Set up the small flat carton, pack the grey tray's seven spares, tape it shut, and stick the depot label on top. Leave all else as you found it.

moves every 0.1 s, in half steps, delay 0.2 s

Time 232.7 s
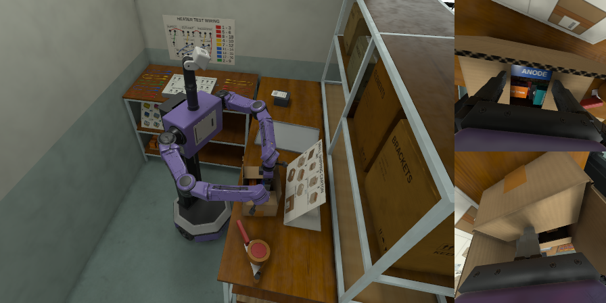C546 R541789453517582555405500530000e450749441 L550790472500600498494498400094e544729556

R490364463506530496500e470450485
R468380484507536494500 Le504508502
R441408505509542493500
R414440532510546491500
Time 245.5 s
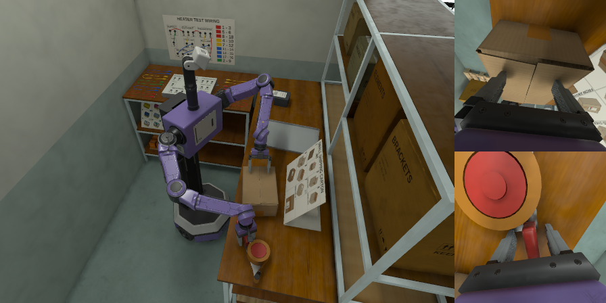C546 R520816402506599484407500464060e438755437 L542787492496586450600500493094e556709596

R500500500500500500460
R500500500500500500460
R500500500500500500460
R503502499500500500490
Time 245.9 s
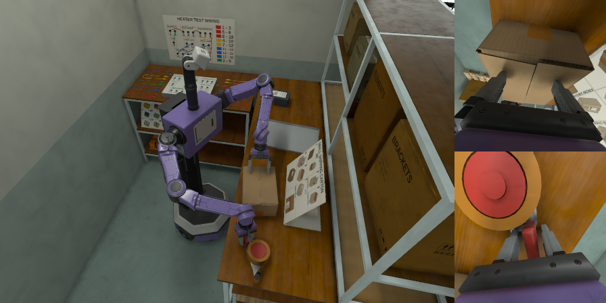C546 R520816402506599484407500464030e438755437 L542787492496586450600500493094e556709596

R503502499500500500490
R503502499500500500490
R503498499
R503488499
R503472499500502500500
R504454500500510500500
R510442498501520498500
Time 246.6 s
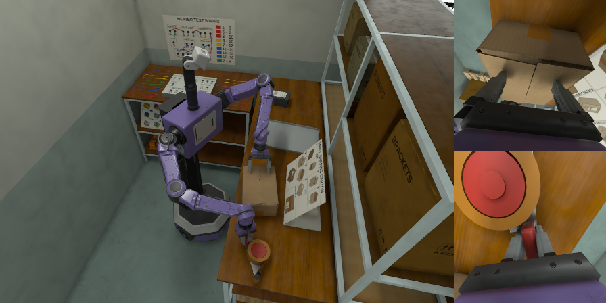C546 R520816402506599484407500464026e437755437 L542787492496586450600500493094e556709596

R519444497502532494500
R531454494504540491500
R545462491505546489500e542488514
R554464486505548485500
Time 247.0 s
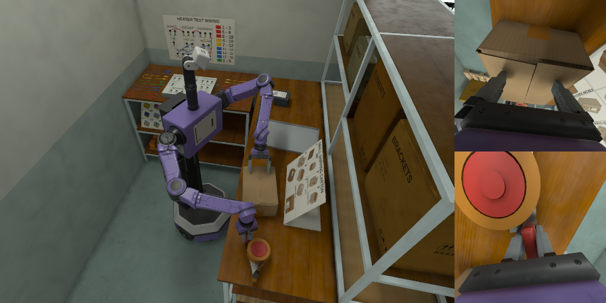C546 R521809402505599485404500473026e439751437 L542788492496586450600500493094e556709596

R562460483505550483500
R563452480507548479500
R561444476509546475500
R556438476511544474500
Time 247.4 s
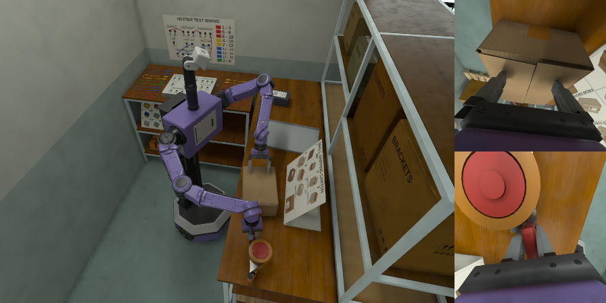C546 R528804400508599488400507498026e446749439 L542788492496586450600500493094e556709596

R549432473512544472500
R542428474515542471500
R535426474517540470500
R530426476520538469500
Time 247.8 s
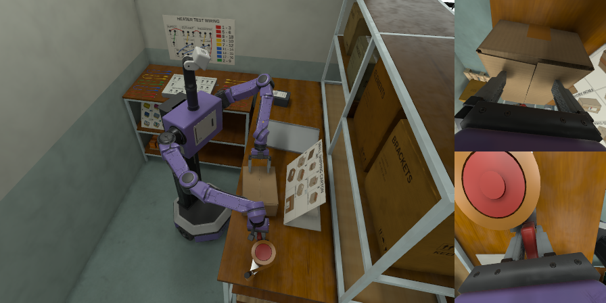C546 R536795397517598492405519523026e454745443 L542788492496586450600500493094e556709596

R525428478522536468500
R520430480522534468500
R512434481525534467500
R507438483527532468500
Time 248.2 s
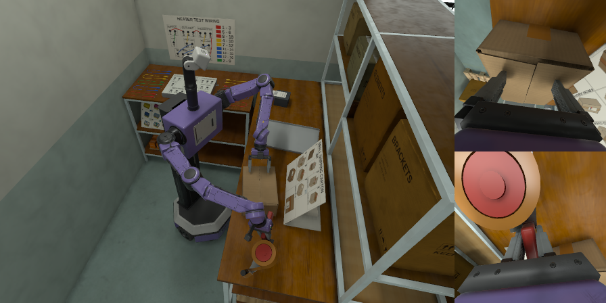C546 R541784394532595497416529545026e457741445 L542788492496586450600500493094e556709596

R505442489529530469500e467506481
R503450493530528472500e466510483
R502466496522520479500e471512485
R500480496
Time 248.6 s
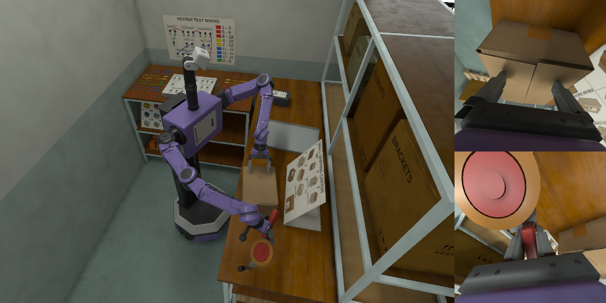C546 R543774391548588504431534564026e453739443 L542788491496586450600500493094e556709596

hold
R501496498
R503498499497500501500
hold
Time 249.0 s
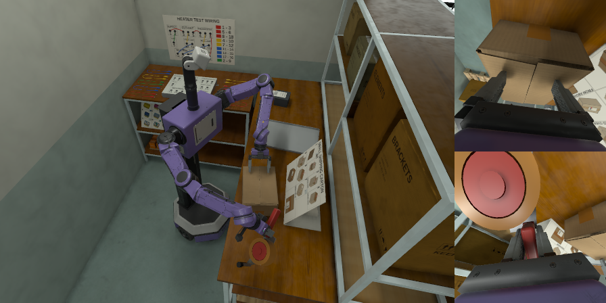C546 R543770391556582509441533573026e450740441 L542788491496586450600500493094e556709596

R501498498498502499500
R500490500508508492500
R498480499518516484500
R497474501527522477500
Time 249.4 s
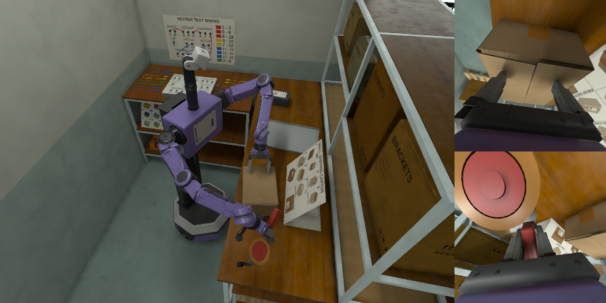C546 R543770391557582508441533573026e450740441 L542788492496586450600500493094e556709596

R495474502533526473500
R494476504536526472500
R495480507536526472500
R494486508538526473500
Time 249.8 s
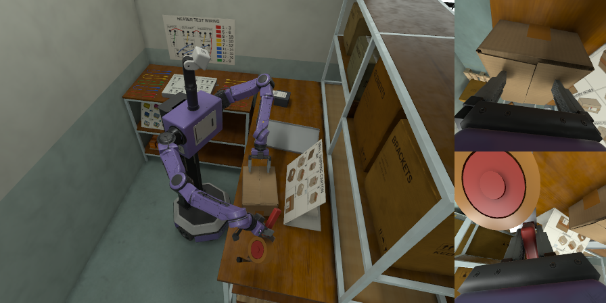C546 R542766391567573512454528584026e445742438 L542788491496586450600500493094e556709596

R496490509537526475500
R495494511539524475500
R495498511539524475500
R497502512539524475500e450540496
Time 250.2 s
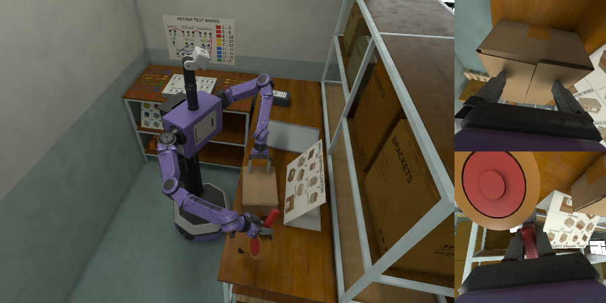C546 R541764392579559516470515594026e435747435 L542788491496586450600500493094e556709596

R497504512541524476500
R498506510540524478500e452530499
R498506510542524479500e450520500
R500508511542524479500
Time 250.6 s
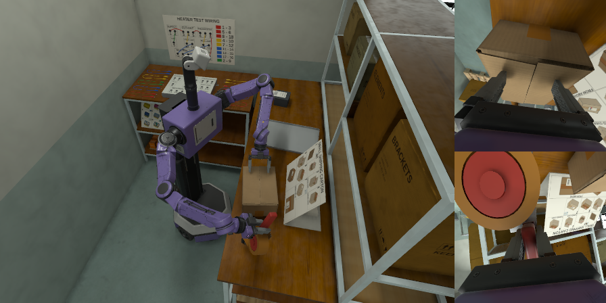C546 R541765394588545516483497599026e427753435 L542788491496586450600500493094e556709596

R502508512542524479500
R502508510543524482500
R503506508543524482500
R504504506539522484500
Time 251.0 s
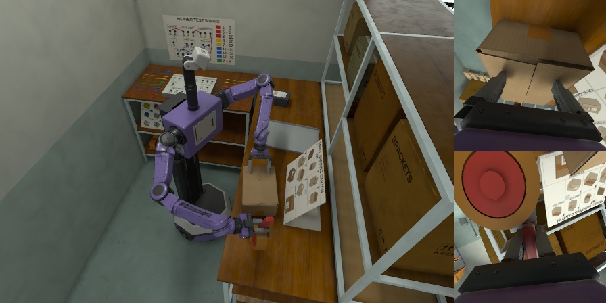C546 R541766396594530513494476597026e420756435 L542788491496586450600500493094e556709596

R504502502534520486500
R504498502529516489500
R504498500526514490500
R504494500521510492500
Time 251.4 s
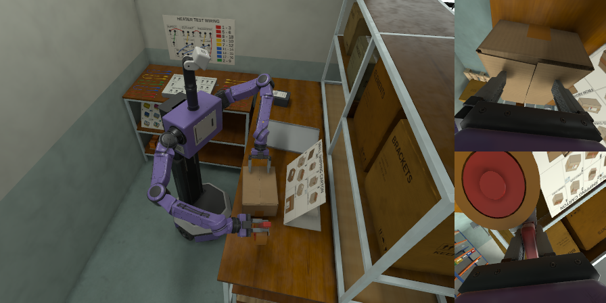C546 R541766397598520507503456590026e415759435 L542788491496586450600500493094e556709596

R504494500515508496500
hold
hold
R503498499
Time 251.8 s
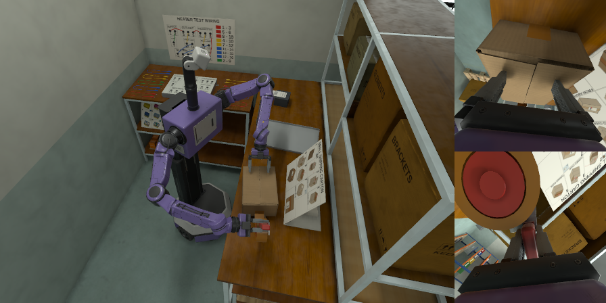C546 R542766397599515503506446584026e414760435 L542788491496586450600500493094e556709596

R503500499503500499500
hold
hold
hold
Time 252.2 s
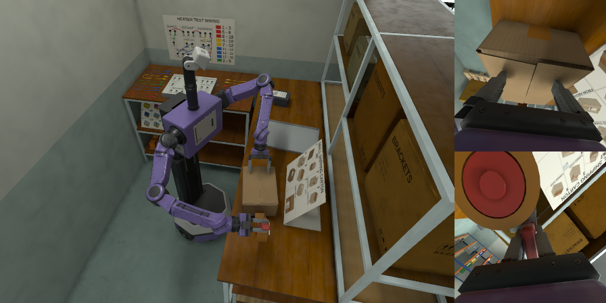C546 R542765397599515503506445584026e414760435 L542788491496586450600500493094e556709596

hold
R503500503
R504502521501500498500
R506504542
R504504552
R505498550
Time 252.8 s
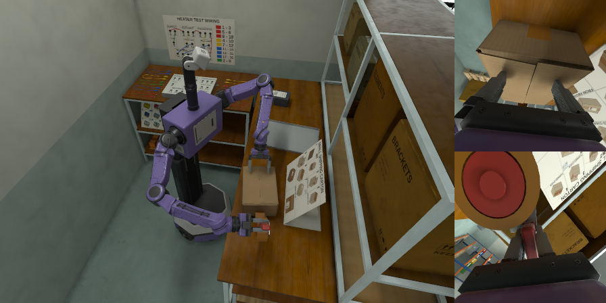C546 R542766397599515503506445583026e414760435 L542788491496586450600500493094e556709596

R504484532
R504466521
R505450518504498502500
R505434519500500500500e496468494
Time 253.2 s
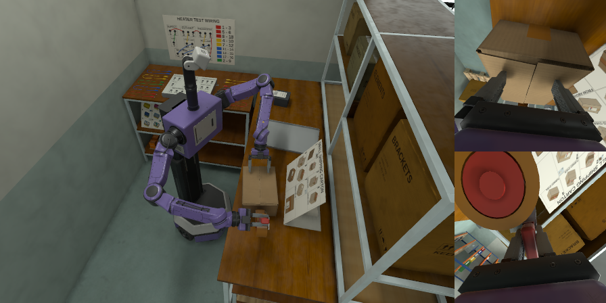C546 R542766404599514502506448585026e411759435 L542788491496586450600500493094e556709596

R504428526493500501500e493466495
R504424530485500500500
R506424542476498500500
R507428553469498502500
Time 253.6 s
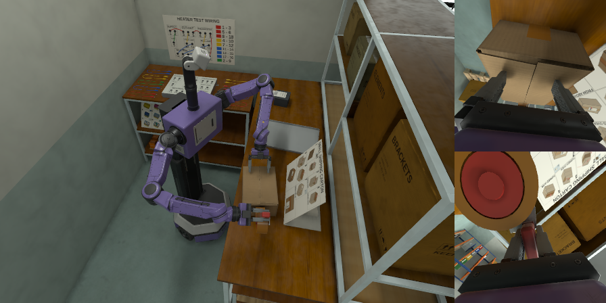C546 R542758406599515501506451587027e410754435 L542788491496587450600500493094e556709596

R508438573463500504500
R509452591459500504500
R509466609457500503500e487456499
R511476625460498502500e496478498
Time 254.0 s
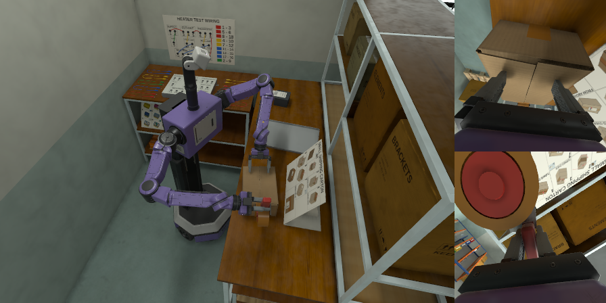C546 R543747413599516499506466594026e408747434 L542788492496586450600500493094e556709596

R513486641463498504500e508498497
R514490648466498503500e520510498 Le503508499
R515492646466498503490e531514498
R514494633471500501490
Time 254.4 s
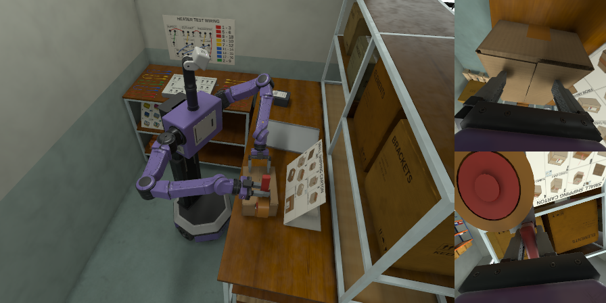C546 R544742429598517494507493599029e407742434 L542788491497587450600499493094e555709596

R511494596485500500490
R507496560496500500490
R506504527506500501490
R504508506506498501490
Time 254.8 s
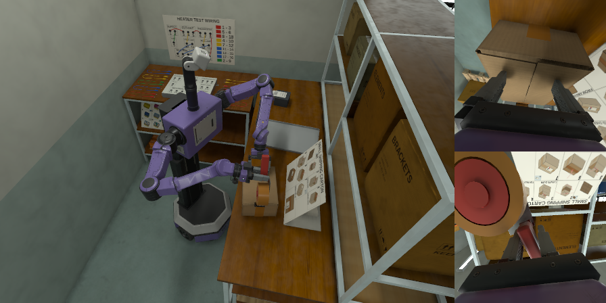C546 R545740449598516490507515599032e411744433 L542788491497587450600499493094e555709596

R503508497506500501490
R503508497504500502490
R503508497504500502490
hold
